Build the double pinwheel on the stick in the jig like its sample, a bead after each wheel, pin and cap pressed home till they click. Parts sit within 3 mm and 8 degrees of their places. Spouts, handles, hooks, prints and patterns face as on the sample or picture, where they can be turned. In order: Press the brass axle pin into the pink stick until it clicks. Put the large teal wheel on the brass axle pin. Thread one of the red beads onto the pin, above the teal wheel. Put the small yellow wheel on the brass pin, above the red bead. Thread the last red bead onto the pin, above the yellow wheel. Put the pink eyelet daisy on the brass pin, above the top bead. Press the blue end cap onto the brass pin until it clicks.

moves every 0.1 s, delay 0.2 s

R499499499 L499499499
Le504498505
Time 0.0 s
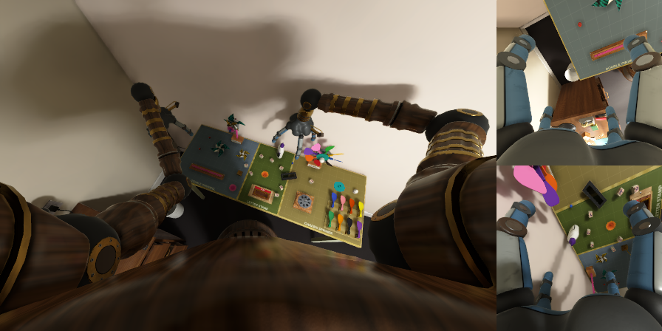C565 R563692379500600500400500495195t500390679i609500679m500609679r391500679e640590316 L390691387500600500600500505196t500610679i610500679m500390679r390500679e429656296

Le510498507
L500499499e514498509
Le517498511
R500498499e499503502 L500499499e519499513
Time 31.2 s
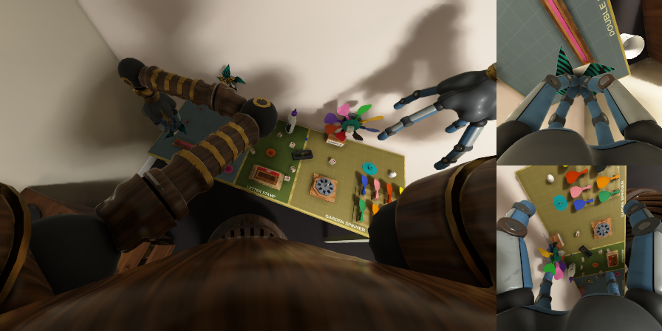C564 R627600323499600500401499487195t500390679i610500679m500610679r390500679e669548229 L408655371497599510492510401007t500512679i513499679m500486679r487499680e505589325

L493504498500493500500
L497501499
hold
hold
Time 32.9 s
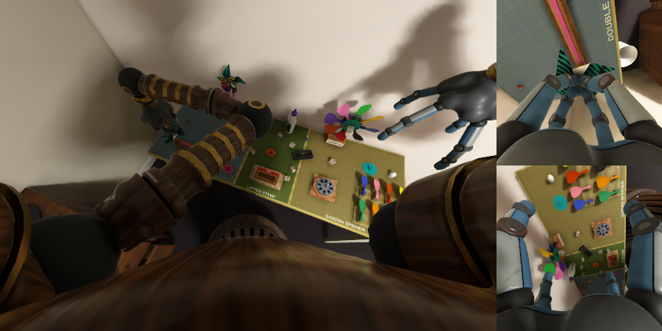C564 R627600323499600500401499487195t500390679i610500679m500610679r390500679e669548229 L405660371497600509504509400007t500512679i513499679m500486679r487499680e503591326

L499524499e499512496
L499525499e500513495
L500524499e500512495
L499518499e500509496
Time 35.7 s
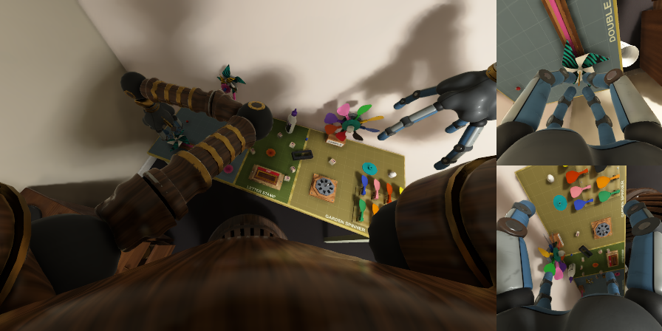C564 R627600323499600500401499487195t500390679i610500679m500610679r390500679e669548229 L405662370497599510503510401025t500522679i523500679m500478679r478500679e503592325

hold
L499500499
hold
hold
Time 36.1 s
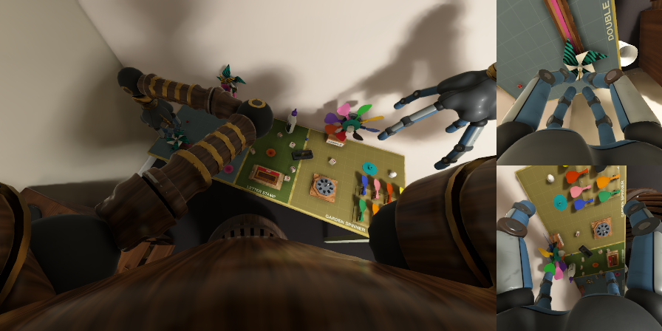C564 R627600323499600500401499487195t500390679i610500679m500610679r390500679e669548229 L405659371497600509504509401025t500522679i523500679m500478679r478500679e503590326

hold
Lt500502501i502500501m500498500r498500501
Lt500517506i525500508m500483505r476500508
Lt500542509i568500507m500453508r431500507
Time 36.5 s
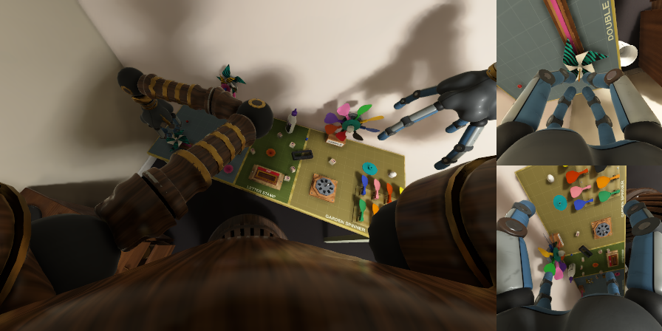C564 R627600323499600500401499487195t500390679i610500679m500610679r390500679e669548229 L405660370497600509504509401026t500523679i523500679m500477679r477500679e503590326

Lt500563505i595500491m500433504r404500492
Lt500563495i591500473m500436496r408500473
Lt500543491m500456491
Lt500524493m500477493
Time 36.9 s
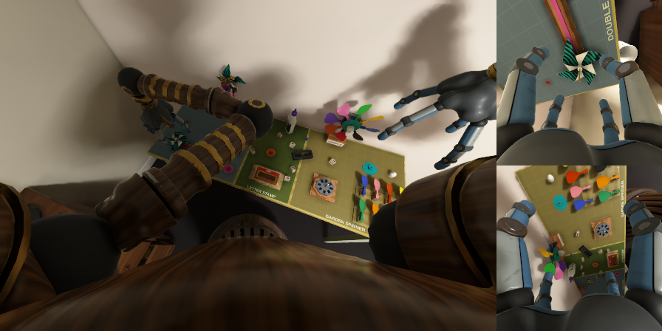C564 R627600323499600500401499487195t500390679i610500679m500610679r390500679e669548229 L405660370497600509504509401135t500578688i602500683m500423687r397500683e503590326

Li512500491r488500490
Lr494500495
hold
L499499500t500493500m500504500
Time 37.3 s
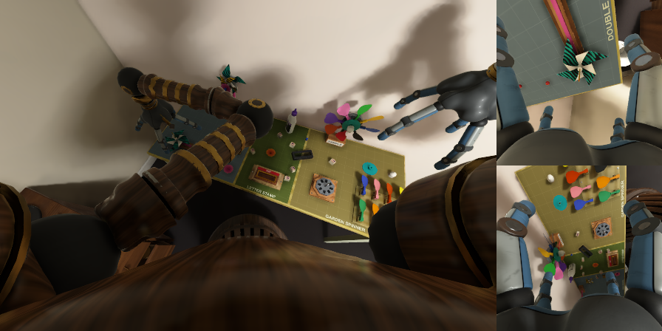C564 R627600323499600500401499487195t500390679i610500679m500610679r390500679e669548229 L405660370497600509504509401196t500612679i645500658m500391679r355500659e503590326

L497498505500502500500t500487500m500509500
L495497511499505500500t500488500m500511500
L493499516499508500500t500491499m500511499
L491500521499510500500t500494499m500510499
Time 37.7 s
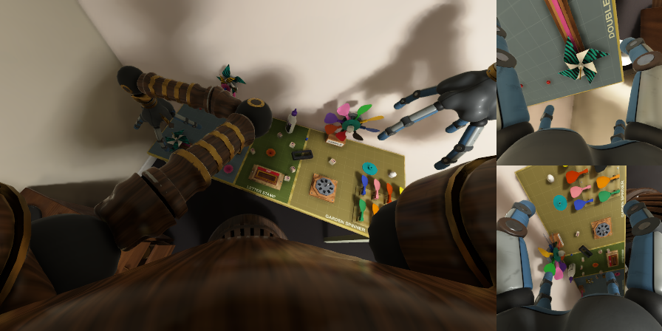C564 R627600323499600500401499487195t500390679i610500679m500610679r390500679e669548229 L404659372497600509501509400184t500602679i646500658m500398679r354500658e502590326

L491500523499510500500t500495500m500511500e484498511
L492500524499510501500t500494500m500512500e485498510
L495499524499511501500t500493500m500512500e487499508
L497499524499511500500t500492500m500512500
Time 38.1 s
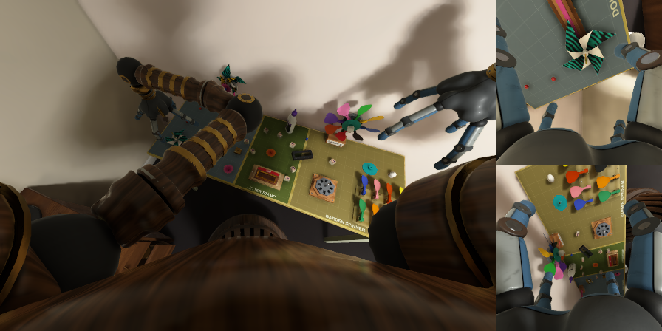C564 R627600323499600500401499487195t500390679i610500679m500610679r390500679e669548229 L401659382498600507486506401162t500593679i646500658m500412679r354500658e496590331

L500500524500510500500t500492500m500512500
L502503523500510500500t500492500m500512500
L505507521499511500500t500492500m500512500
L506512518499512500500t500492500m500512500
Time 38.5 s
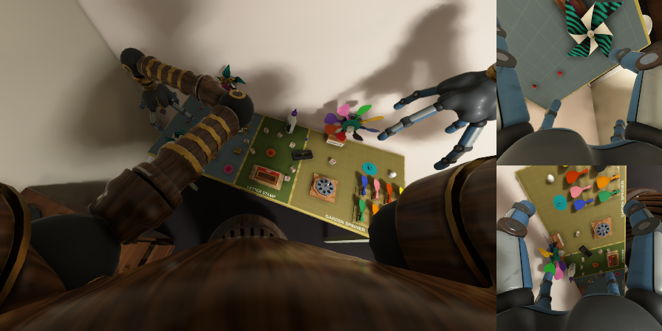C564 R627600323499600500401499487195t500390679i610500679m500610679r390500679e669548229 L400660395499600505468504405133t500581679i646500658m500429679r354500658e488591335

L507517515500512500500t500491500m500512500e495506501
L507519513500511500500t500491500m500512500
L507519511499510499500t500489500m500512500
L507520511499510499500t500488500m500512499
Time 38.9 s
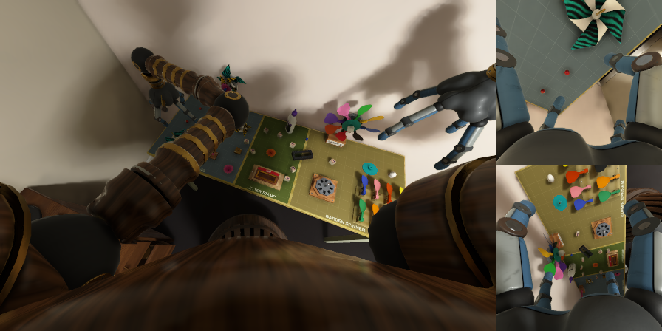C564 R627600323499600500401499487195t500390679i610500679m500610679r390500679e669548229 L403666401499600503453502412111t500572679i646500658m500441679r354500658e486592335

L507521511500510500500t500488500m500512494
L507519510500510500500t500488500m500512490
L505515508500508500500t500488500m500511487e494505501
L503511506500506500500t500488496m500511490
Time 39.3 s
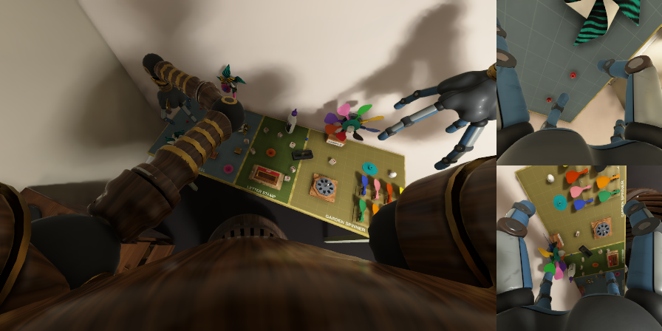C564 R627600323499600500401499487195t500390679i610500679m500610679r390500679e669548229 L407675407500600501440500420080t500557679i646500658m500457675r354500658e483597335

L502505502t500488491m500511495
Lt500489488m500510498
L499499499t500489489
Lt500489493m500505499
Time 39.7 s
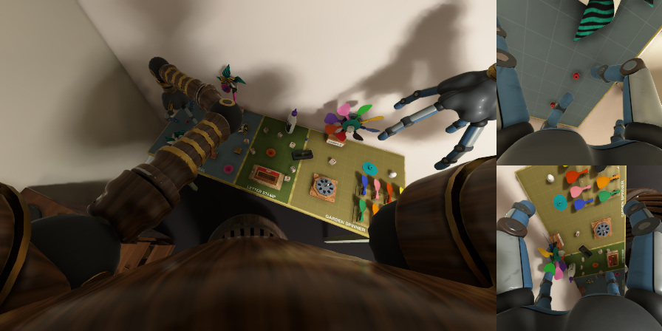C564 R627600323499600500401499487195t500390679i610500679m500610679r390500679e669548229 L408679409500600500434500425046t500538670i646500658m500473664r354500658e481599335

hold
Lt500495499
Lt500496500
Lt500496500
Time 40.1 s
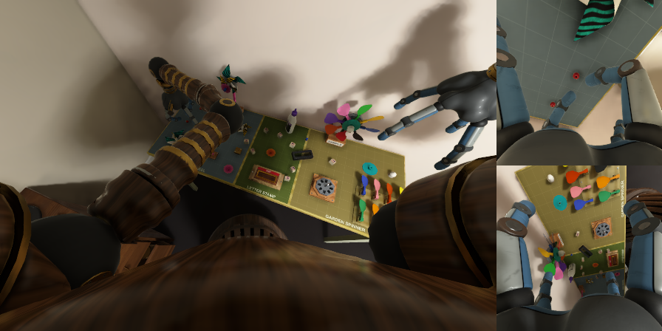C564 R627600323499600500401499487195t500390679i610500679m500610679r390500679e669548229 L408679409500600500434500425030t500527663i646500658m500477663r354500658e481599335

Lt500498500
L500501499
L501505497t500499499m500502499
L503511496t500497498i497500503m500504498r505500504
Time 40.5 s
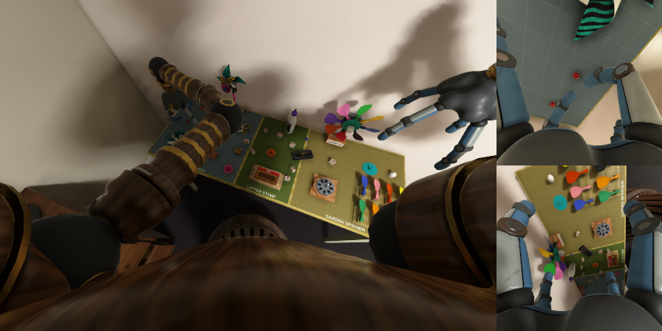C564 R627600323499600500401499487195t500390679i610500679m500610679r390500679e669548229 L408680409500600500434500425027t500524663i646500658m500478663r354500658e481599335

L503517496t500499500i498500502m500499500r502500502
L502519497i501500499m500499501r499500499
L501515497t500500501i502500498
L500508499m500499501
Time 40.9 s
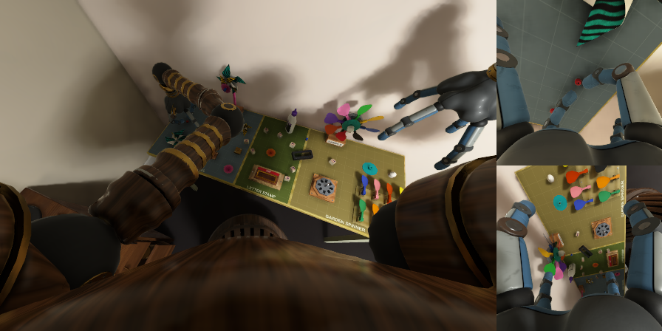C564 R627600323499600500401499487195t500390679i610500679m500610679r390500679e669548229 L410686408500600500434500425025t500523663i645500659m500478662r356500659e481603333

L499503499i502500498
hold
hold
Lt500496500i502500498m500504500
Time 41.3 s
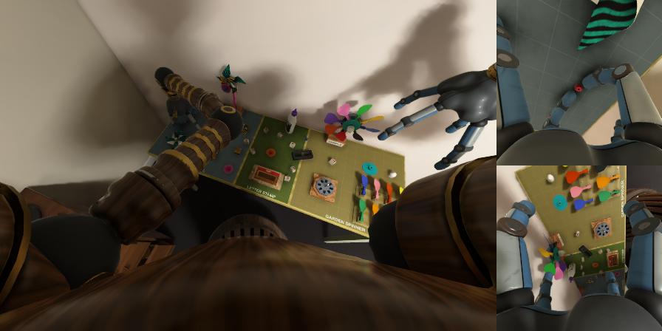C564 R627600323499600500401499487195t500390679i610500679m500610679r390500679e669548229 L410689408500600500434500425025t500522663i644500660m500478663r354500658e481604333

Lt500495500m500505500
Lt500495500m500505500
Lt500495500m500505500
Lt500495500m500505500
Lt500495500m500505500
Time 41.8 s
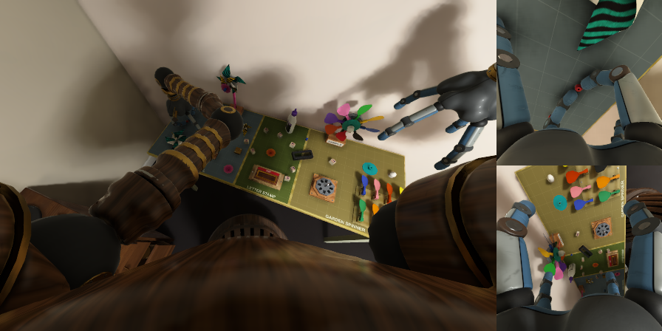C564 R627600323499600500401499487195t500390679i610500679m500610679r390500679e669548229 L410689408500600500434500425015t500517663i643500660m500483663r354500658e481604333

Lt500499499i502500498m500503498r501500501
Lt500499497i499500500m500503496r506500505
Li498500502r508500506
Li498500501r508500506
